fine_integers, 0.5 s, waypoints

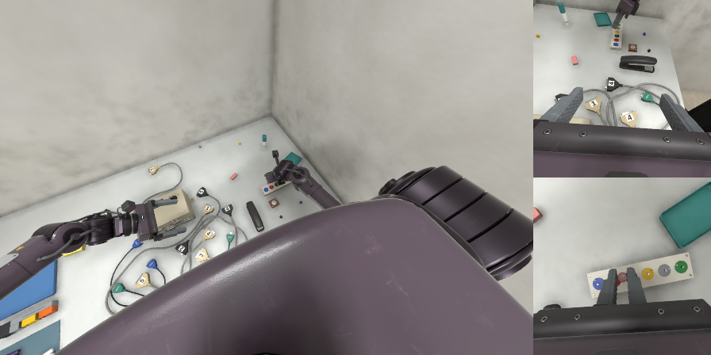R 484 -273 80, 40 -5 -92, -12 -99 0, 13. L 442 152 222, 0 -82 -58, -100 -1 2, 110. Base. Camera 114 -31 840, 44 -24 -86, -47 -88 0
48356,-27300,8013,30455,-1780,6363,1341,44196,15167,22226,16573,-16263,8403,11000,0,0,0

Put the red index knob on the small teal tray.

54595,-39784,7699,29600,-4867,6666,46,44233,15124,22219,16572,-16254,8396,11000,10,5,2
